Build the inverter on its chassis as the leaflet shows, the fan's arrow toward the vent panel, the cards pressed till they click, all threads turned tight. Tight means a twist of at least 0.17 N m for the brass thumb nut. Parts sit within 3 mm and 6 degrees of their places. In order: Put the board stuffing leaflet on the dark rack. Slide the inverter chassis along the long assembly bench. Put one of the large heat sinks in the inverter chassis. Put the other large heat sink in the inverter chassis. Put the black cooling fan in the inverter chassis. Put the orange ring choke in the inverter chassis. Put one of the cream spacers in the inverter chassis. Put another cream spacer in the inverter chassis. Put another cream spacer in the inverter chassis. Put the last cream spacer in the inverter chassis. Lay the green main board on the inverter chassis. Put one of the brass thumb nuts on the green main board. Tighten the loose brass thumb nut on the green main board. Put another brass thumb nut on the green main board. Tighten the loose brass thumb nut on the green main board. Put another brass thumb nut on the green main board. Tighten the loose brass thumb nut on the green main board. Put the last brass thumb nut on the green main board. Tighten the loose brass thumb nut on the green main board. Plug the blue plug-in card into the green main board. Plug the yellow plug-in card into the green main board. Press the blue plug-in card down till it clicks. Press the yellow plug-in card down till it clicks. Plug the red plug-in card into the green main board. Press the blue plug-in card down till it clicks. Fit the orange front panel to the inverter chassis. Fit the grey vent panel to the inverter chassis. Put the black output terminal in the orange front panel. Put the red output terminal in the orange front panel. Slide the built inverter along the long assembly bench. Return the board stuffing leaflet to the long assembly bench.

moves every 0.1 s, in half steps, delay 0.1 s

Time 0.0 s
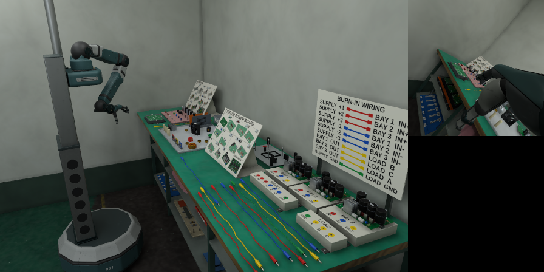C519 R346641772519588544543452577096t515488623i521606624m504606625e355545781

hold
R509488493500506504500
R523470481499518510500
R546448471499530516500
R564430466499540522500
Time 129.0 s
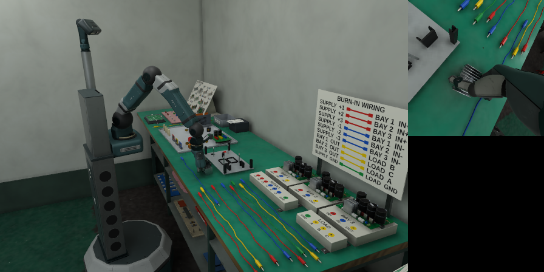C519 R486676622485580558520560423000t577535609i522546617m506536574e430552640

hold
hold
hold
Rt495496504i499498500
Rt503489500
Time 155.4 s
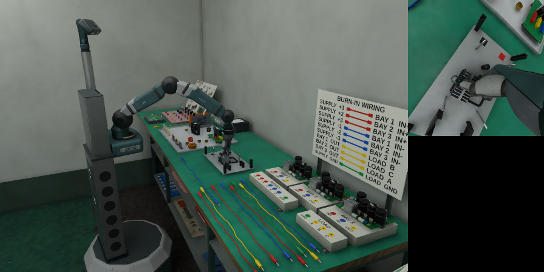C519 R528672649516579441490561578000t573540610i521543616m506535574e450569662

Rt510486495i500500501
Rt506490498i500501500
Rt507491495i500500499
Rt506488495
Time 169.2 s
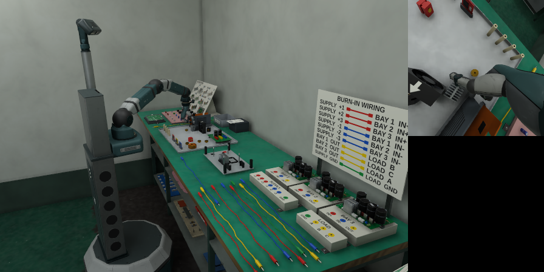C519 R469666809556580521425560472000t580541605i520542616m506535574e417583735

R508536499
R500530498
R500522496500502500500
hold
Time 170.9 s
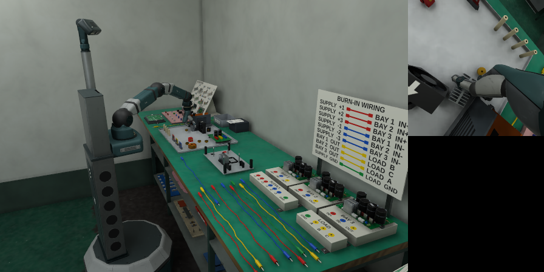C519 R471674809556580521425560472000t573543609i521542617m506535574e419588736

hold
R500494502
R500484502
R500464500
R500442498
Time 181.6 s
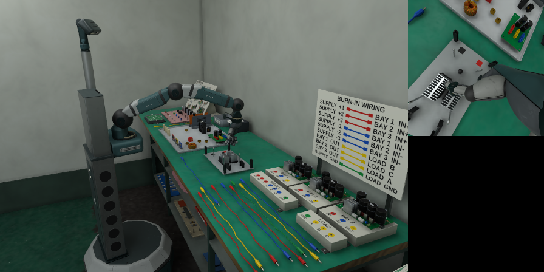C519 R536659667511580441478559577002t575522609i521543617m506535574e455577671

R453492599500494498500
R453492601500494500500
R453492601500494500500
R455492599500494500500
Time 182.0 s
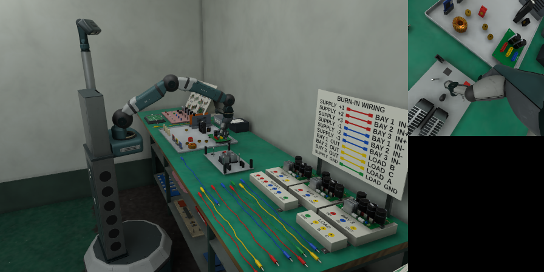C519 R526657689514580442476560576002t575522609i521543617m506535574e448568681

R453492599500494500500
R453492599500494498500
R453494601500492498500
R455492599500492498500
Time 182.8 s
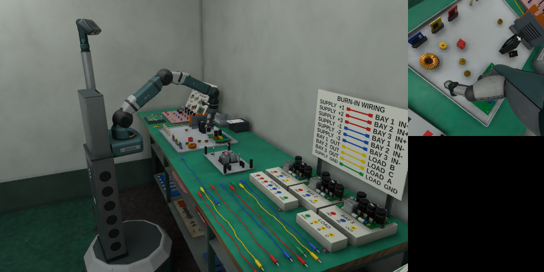C519 R507654732521580443470560574002t575522609i521543617m506535574e437563700

R455492599500494498500
R455494597500494498500
R460494590
R465494576500496500500
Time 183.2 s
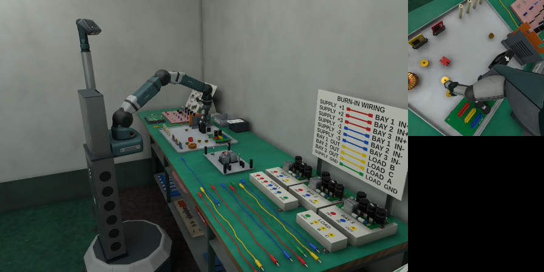C519 R498652753524580445467560572002t575522609i521543617m506535574e432565709

R476496553
R484498533
R493498516
hold
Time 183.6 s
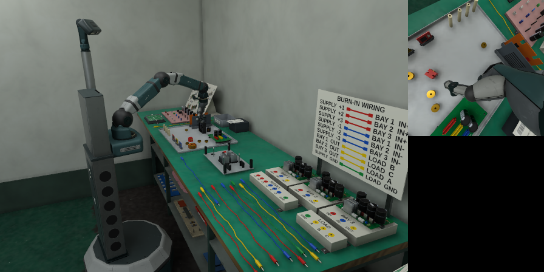C519 R492651765525580445465560572002t575522609i521543617m506535574e430569716

hold
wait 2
R500500500t500493499i499500501
Rt500508499
Rt494527500
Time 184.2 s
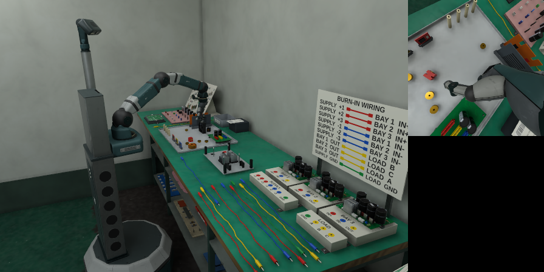C519 R492651766525580445465560572004t575519609i520543618m506535574e430569716

Rt492532499
hold
hold
Rt499504499
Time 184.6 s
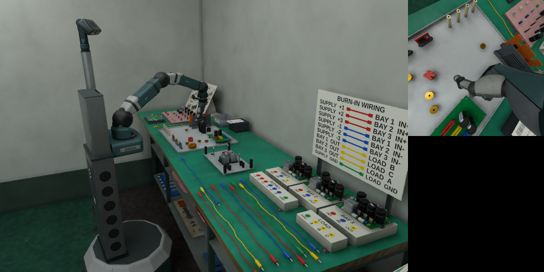C519 R492651766525580445465560572000t569548609i520543618m506535574e430569716

hold
hold
R504498498500508498500
R508496499500518498500
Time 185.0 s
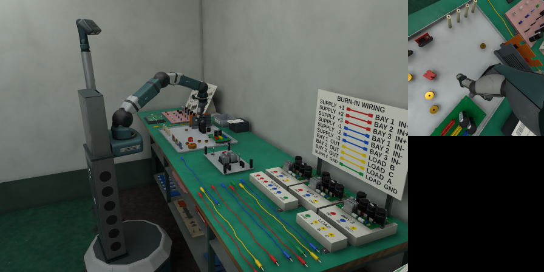C519 R492651766525580445466560572000t568552608i520543618m506535574e430569716

R512496497500524500500
R512498497500528500500
R512496497500532500500
R512494495500532500500
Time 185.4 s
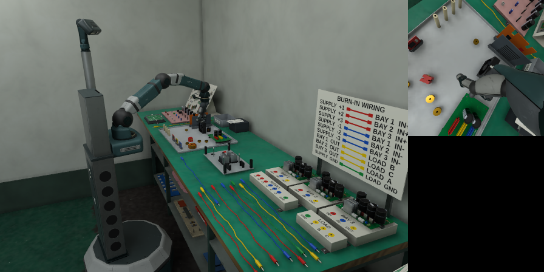C519 R494651765513580441482560578000t568552608i520543618m506535574e432571716

R514496495500532500500
R514498495500530500500
R514496495500530500500
R512494495500530500500
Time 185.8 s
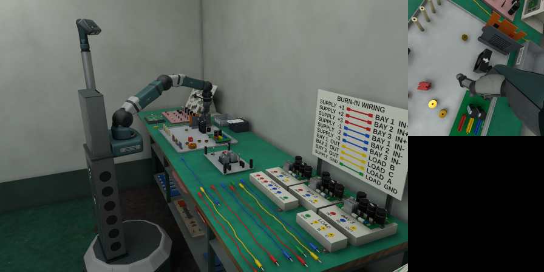C519 R496650764499580440500560580000t568552608i520543618m506535574e435574715

R512496495500530500500
R510496497500526500500
R508498497500520500500
R506498498500514500500
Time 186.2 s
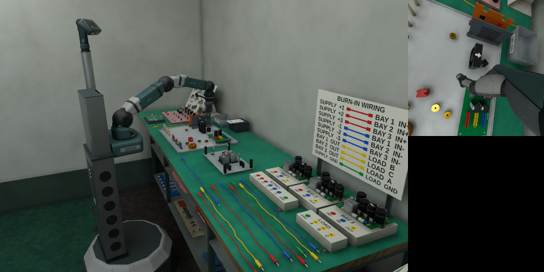C519 R498649764489580440514561578000t568552608i520543618m506535574e436576715

hold
hold
hold
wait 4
R498498474500504500500
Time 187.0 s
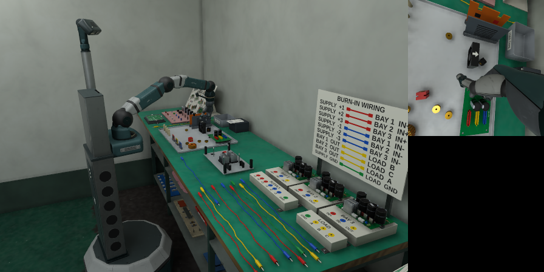C519 R498649763486579441518561578000t568552608i520543618m506535574e437576715

R496498446500508500500
R493494419502510498500
R492494403500514498500
R493494395500516500500
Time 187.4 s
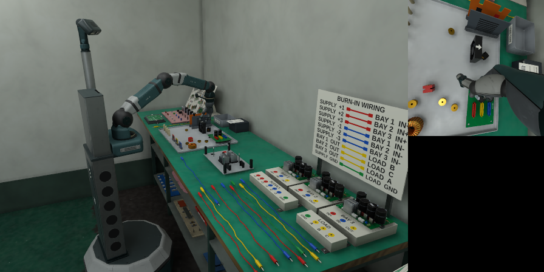C519 R498649754484580442522560577000t568552608i520543618m506535574e435567709

R493494393500516500500
R491494393500518500500
R491494393500520502500
R493494393500520502500
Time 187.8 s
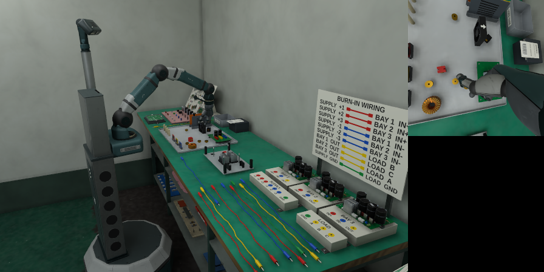C519 R495647728476580445533560573000t568552608i520543618m506535574e430553693

R493494393500520500500
R491494393500522500500
R491494393500522502500
R493496393500522502500
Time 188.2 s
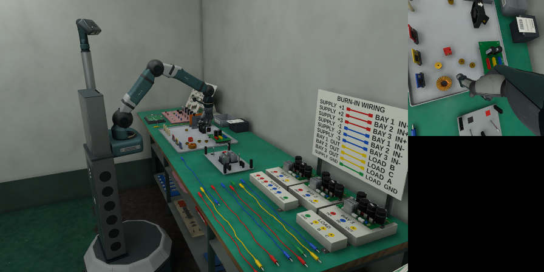C519 R493646709469580449542560568000t568552608i520543618m506535574e427547685

R493496393500524500500
R493494391500526500500
R493494391500526500500
R493494393500526500500
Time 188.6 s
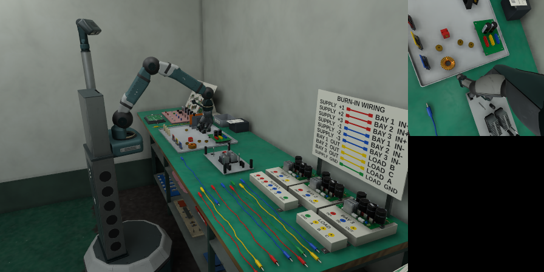C519 R491645686460580455553560559000t568552608i520543618m506535574e424543675

R491494395500526500500
R492496405500522502500
R495496422500518502500
R498498444500514500500
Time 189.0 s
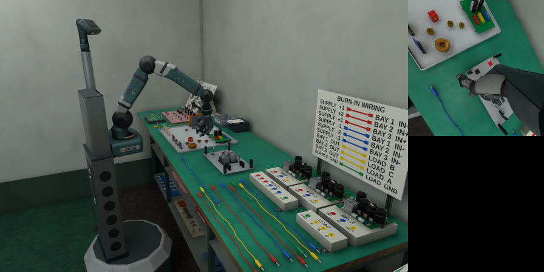C519 R489644664452580463563560549000t568552608i520543618m506535574e421541666

R496498464500510500500
R497498484
R500500496
hold
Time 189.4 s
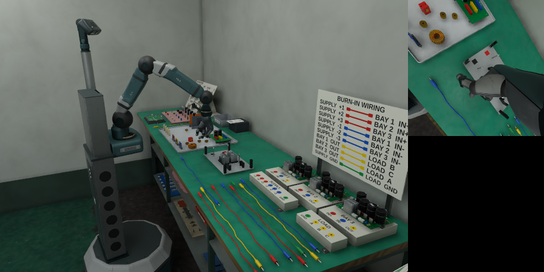C519 R488644656449579467566561544000t568552608i520543618m506535574e421541663

hold
hold
B500500504
B500500512
B500500522
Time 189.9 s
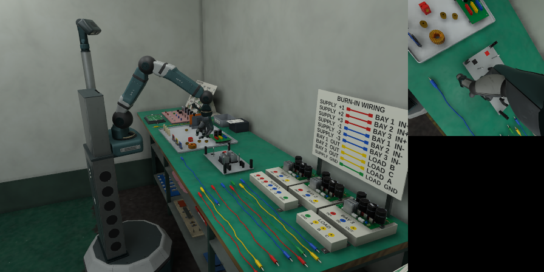C519 R488644657449579467566561544000t568552608i520543618m506535574e421541663

B500500531
R500498502 B500500539
B500500546
R500500502 B500500553
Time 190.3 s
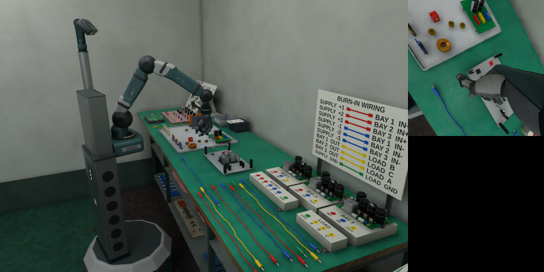C519 R488644669453579462561561550000t568552608i520543618m506535574e420541668

B500500560
B500500567
B500500572
B500500576
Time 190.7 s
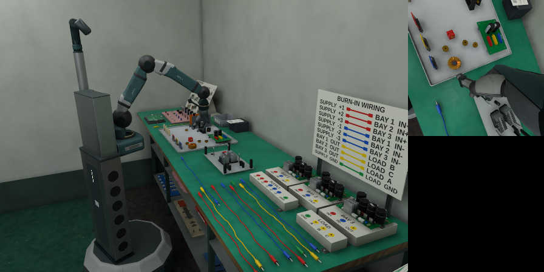C519 R483644694462579453550561562000t568552608i520543618m506535574e417541680

R500500502 B500500579
B500500582
B500500584
B500500585
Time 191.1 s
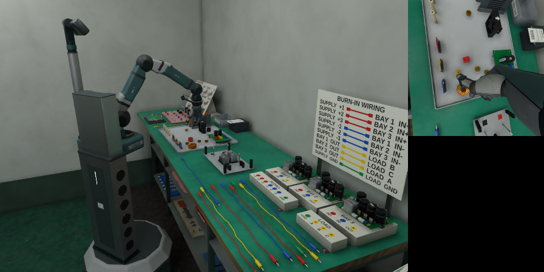C519 R473644718472579446536561571000t568552608i520543618m506535574e412541689

B500500585
B500500584
B500500582
B500500579
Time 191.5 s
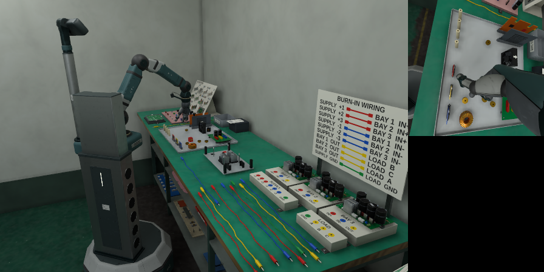C519 R455644743486579441517561578000t568552608i520543618m506535574e403541699

B500500575
B500500570
B500500565
B500500559
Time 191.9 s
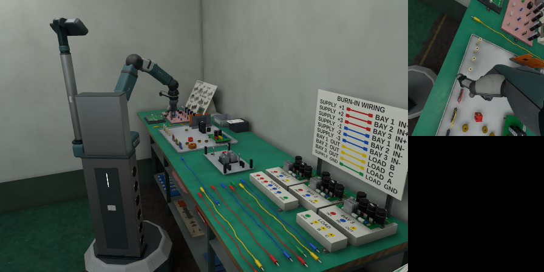C519 R435644760499579439500561579000t568552608i520543618m506535574e393541707

R502500498 B500500552
B500500544
B500500536
B500500528
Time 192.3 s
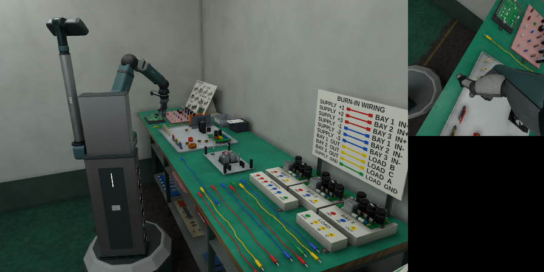C519 R418644770509579440487561579000t568552608i520543618m506535574e384541711

B500500519
B500500510
R502500498 B504500505
B514500507
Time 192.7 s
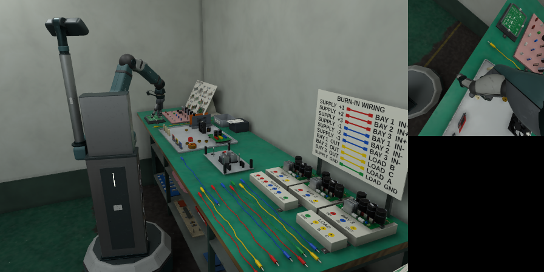C519 R414644772511580440484561578000t568552608i520543618m506535574e382541712

B529500515
B543501524
R498502506 B553501530
R498500504 B558502532
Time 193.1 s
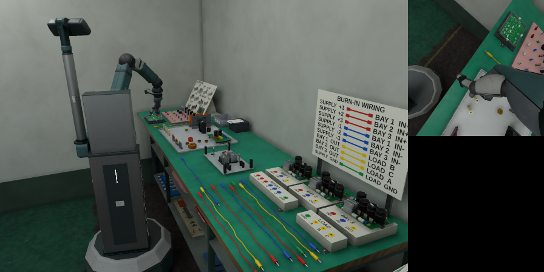C519 R405644791515580441480561577000t568552608i520543618m506535574e377541729

B559502533
B556502531
B548501525
B537501519
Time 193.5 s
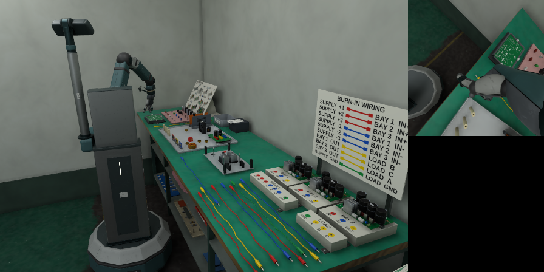C519 R390644815520579443473561575000t568552608i520543618m506535574e369541748

R502498496 B522500512
hold
hold
hold
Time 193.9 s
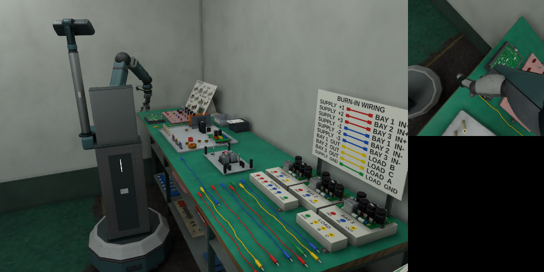C519 R385644823521579443471561574000t568552608i520543618m506535574e364541759

hold
hold
hold
R526500496500502500500
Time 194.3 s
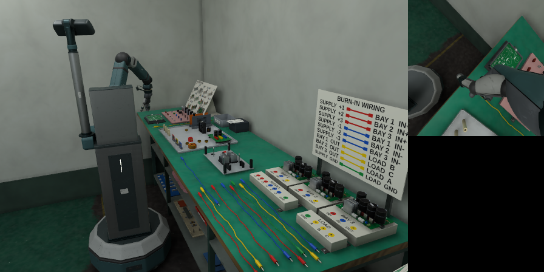C519 R385644823521580443471561574000t568552608i520543618m506535574e364541758

R555502492500504500500
R585502486500506500500
R605502483500508500500
R616502480500508500500
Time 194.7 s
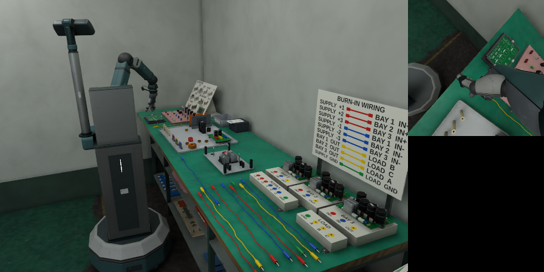C519 R401644820519580442474561575000t568552608i520543618m506535574e370543759

R618502480500508500500
R618502480500506500500
R617502482502504500500
R617502482502504500500
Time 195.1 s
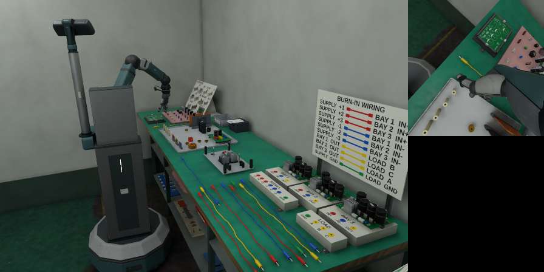C519 R423645816516579441478561576000t568552608i520543618m506535574e379546760

R618502480
R618502480500502500500
R617502482
R617502482
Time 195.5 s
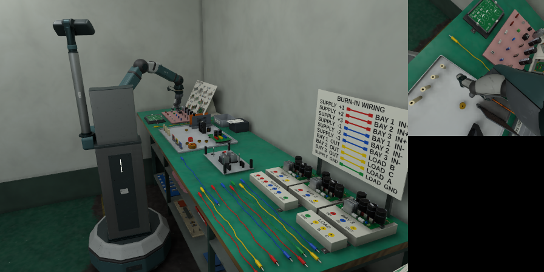C519 R448645812515580441480561577000t568552608i520543618m506535574e391553761

R618502480
R616504480502498498500
R611510481502496498500
R595518484
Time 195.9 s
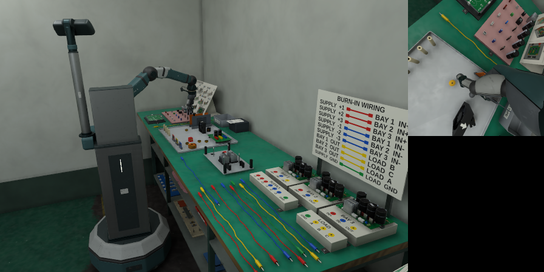C519 R472646808515580442479560577000t568552608i520543618m506535574e405566762

R577524487500496500500
R553522491
R532518496
R516508499
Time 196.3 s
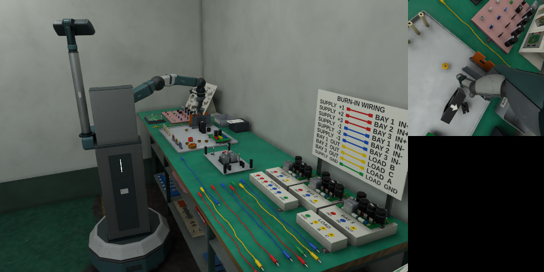C519 R487650805516580442477560576000t568552608i520543618m506535574e416582763

R504502498
hold
hold
hold
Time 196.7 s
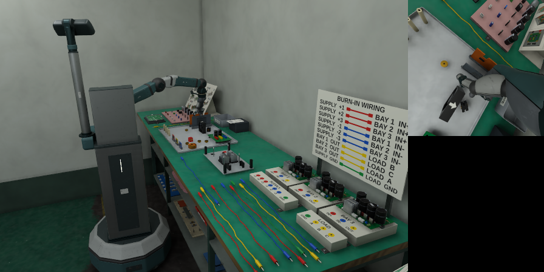C519 R488651805516580442478560577000t568552608i520543618m506535574e417585763

R509506485t500499500
R520510467
R527514452
R530516448t500501500
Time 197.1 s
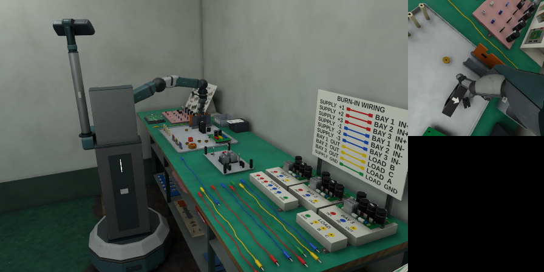C519 R491653801516580442478560577000t568551608i520543618m506535574e418584762

R530520448500500498500
R525524454
R516530471t500499500
R507534488500500500500
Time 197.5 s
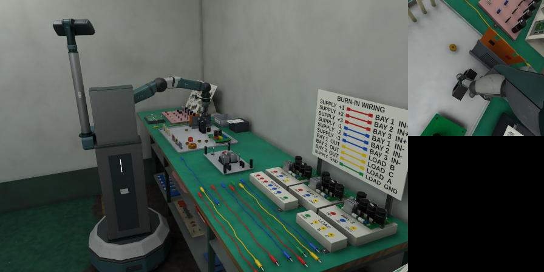C519 R496657790517580442478560577000t568552608i520543618m506535574e421584757

R498532498t500499500
R496522500
R496510500t499501500
hold
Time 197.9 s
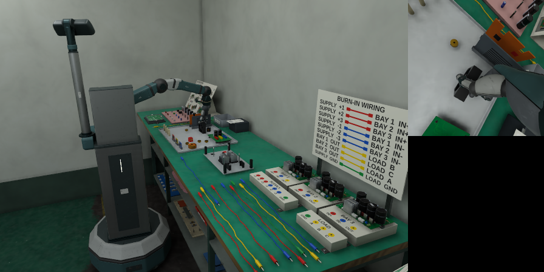C519 R496663790517580442478560577000t568551608i520543618m506535574e422585756

hold
R500500500
Rt488504504
Rt487504504
Rt487504504
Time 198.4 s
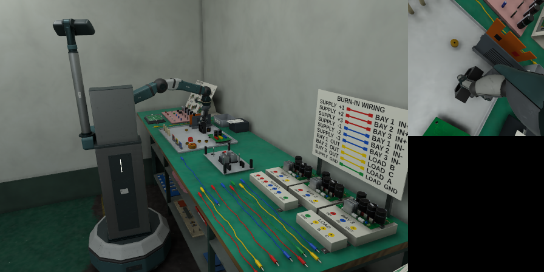C519 R496663790517580442478560577000t561553611i520543618m506535574e421585756

Rt487503504
Rt487502504
Rt487501504i500498498
Rt488499505
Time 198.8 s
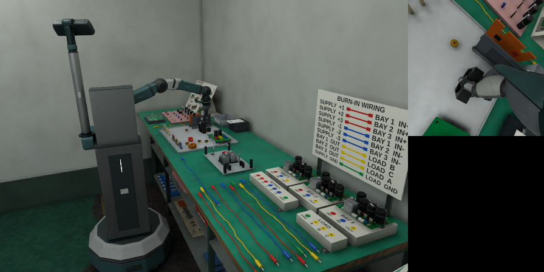C519 R496663790517580442478560577000t559552612i520545619m506535574e421585756

Rt491498504
Rt491497505
hold
hold
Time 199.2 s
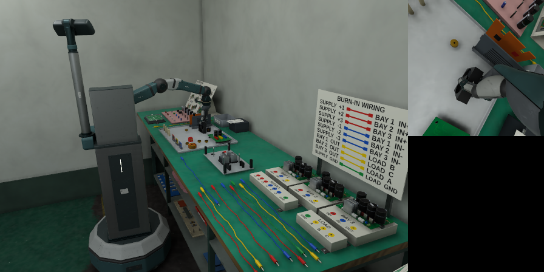C519 R496663790517580442478560577000t560549612i520544618m506535574e421585756

R500494498
R500484498
R498466498
R494448496
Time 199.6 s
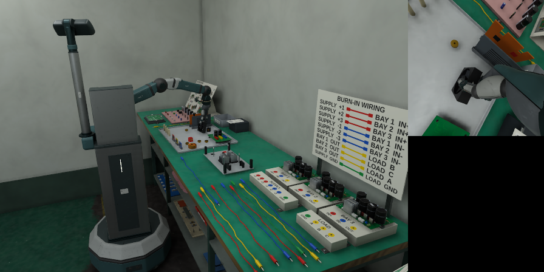C519 R496660789517580442478560577000t558548613i520546619m506535574e421583756

R489428491
R487414489
R487416489
R491428491500502500500
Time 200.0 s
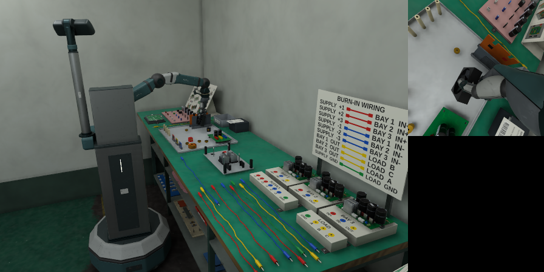C519 R494645788517580442478560577000t558548614i520546619m506535574e418576754

R492450493
R494468496
R496484498
hold
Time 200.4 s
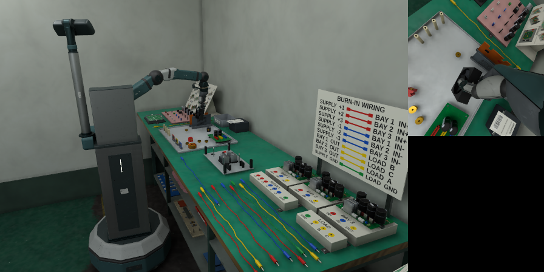C519 R493636786517580442479560577000t558548614i520546619m506535574e416571753

hold
hold
B497500501
B489500503
B476500506
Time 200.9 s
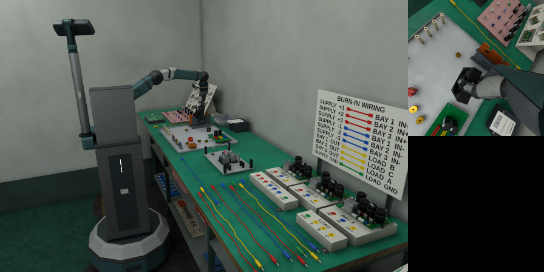C519 R492636786517580442478560577000t558548614i520546619m506535574e416571751

B464500508
B453500510
B445500513
B438499516
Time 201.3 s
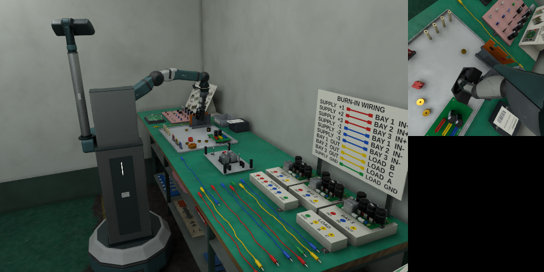C519 R495636775519580443476560576000t558548614i520546619m506535574e420571736

B435499518
B434499518
B435499517
B438499517
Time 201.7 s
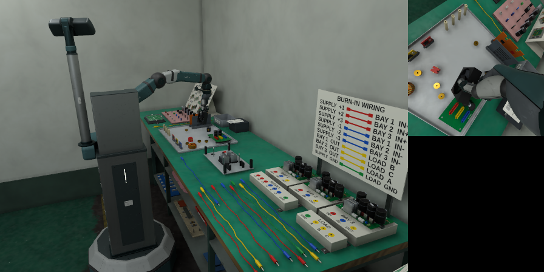C519 R499636758521580444473560575000t558548614i520546619m506535574e425571719

B445499515
B454500513
B464500510
R500500502 B476500507
